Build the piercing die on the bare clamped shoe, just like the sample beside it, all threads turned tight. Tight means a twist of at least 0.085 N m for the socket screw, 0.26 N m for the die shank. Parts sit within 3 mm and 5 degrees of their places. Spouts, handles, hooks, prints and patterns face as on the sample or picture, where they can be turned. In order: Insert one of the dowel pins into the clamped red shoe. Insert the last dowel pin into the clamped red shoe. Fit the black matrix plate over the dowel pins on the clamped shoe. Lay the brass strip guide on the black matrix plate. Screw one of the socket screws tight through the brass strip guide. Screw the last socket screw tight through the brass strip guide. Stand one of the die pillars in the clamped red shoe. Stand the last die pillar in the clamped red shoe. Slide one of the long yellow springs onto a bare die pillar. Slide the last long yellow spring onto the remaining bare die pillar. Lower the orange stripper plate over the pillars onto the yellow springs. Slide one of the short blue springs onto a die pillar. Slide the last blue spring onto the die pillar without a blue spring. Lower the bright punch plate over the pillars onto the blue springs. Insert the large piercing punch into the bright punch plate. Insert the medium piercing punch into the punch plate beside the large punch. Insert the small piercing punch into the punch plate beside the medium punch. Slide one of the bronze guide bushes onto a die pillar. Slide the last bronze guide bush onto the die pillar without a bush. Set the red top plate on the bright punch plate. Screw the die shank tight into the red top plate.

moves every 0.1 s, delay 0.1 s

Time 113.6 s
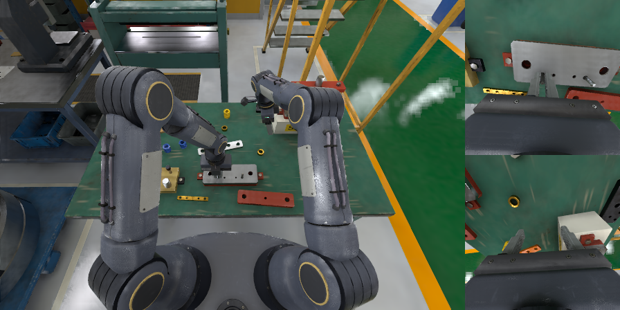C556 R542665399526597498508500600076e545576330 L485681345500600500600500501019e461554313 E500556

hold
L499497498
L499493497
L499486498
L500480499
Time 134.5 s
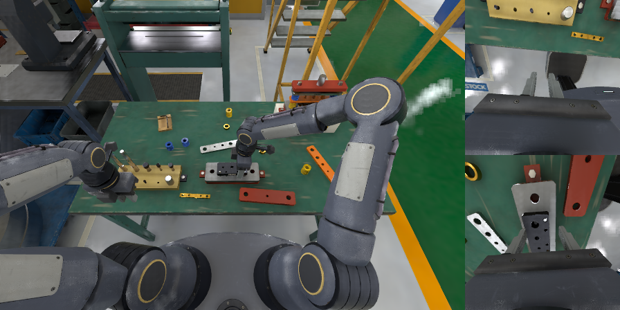C556 R509674349494600500500500400067e569566323 L421644306500600500600500501024e420535246 E500556

R513500495500500493500e497498499
hold
hold
R500499499500500500460
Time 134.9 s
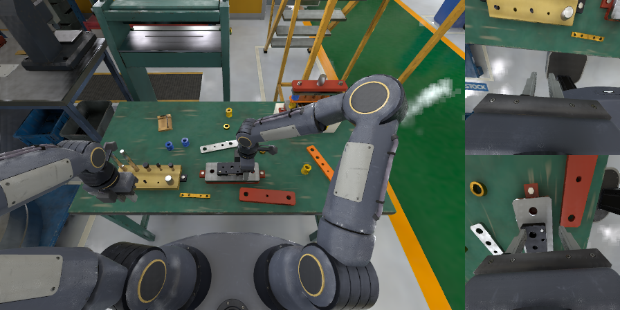C556 R513674348500600500500500400067e568565322 L421644306500600500600500501024e420535246 E500556

R500499499500500500460
R500499499500500500460
R500500499500500500460
R500500499500500500461
hold
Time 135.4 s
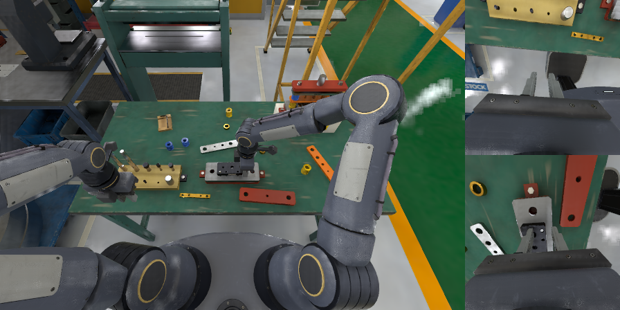C556 R513674348500600500500500400030e568565323 L421644306500600500600500501024e420535246 E500556

hold
hold
hold
R501503499
R501507499
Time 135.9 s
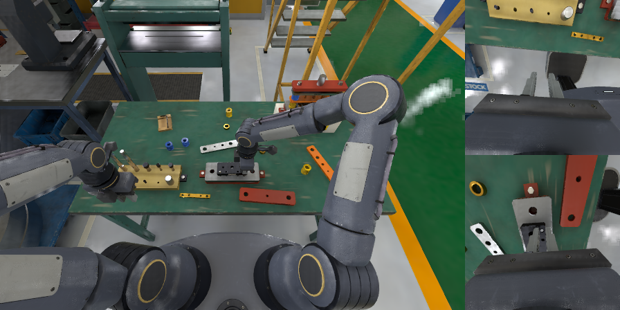C556 R513674348500600500500500400012e568565323 L421644306500600500600500501024e420535246 E500556

R500509498
R500510499
R500512499
R500517499
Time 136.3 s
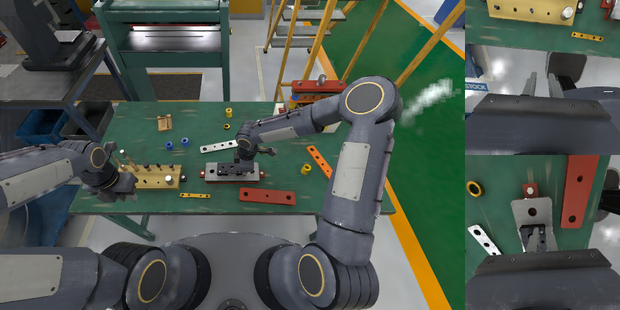C556 R513676348500600500500500400013e567566324 L421644306500600500600500501024e420535246 E500556

R501519499
R500518499
R500519499
R500521499
